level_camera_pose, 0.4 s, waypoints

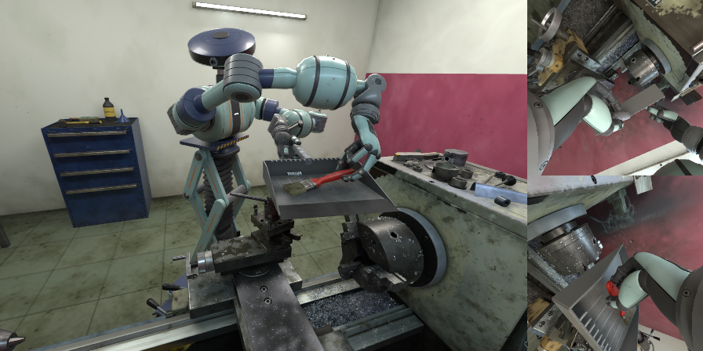R 202 217 543, -56 83 -4, 32 18 -93, 16, tips 16 29 124, 24 56 125, 6 64 124, -10 43 56. L 111 207 710, 18 -34 -92, -6 -94 34, 19, tips 16 -30 124, 24 -64 125, 6 -65 125, -10 -43 55. Camera 578, 1 39 92, 100 -3 0
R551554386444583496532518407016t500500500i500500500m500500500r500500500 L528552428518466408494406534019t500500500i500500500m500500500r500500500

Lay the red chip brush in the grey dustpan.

R549543387444583496532518407029t499492500i500510500m500508500r500499503 L528551428518464408494407535004t505463481i498514496m499518492r500501501
